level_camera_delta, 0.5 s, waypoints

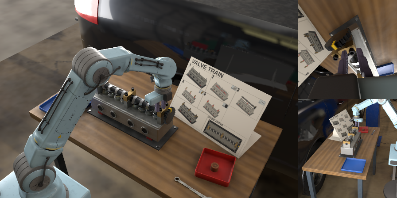R 55 835 949, 1 100 0, -80 0 -60, 21. Base. Camera 1030, 0 64 77, 100 0 0

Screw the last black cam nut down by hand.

R490500504499372500500 B500500500
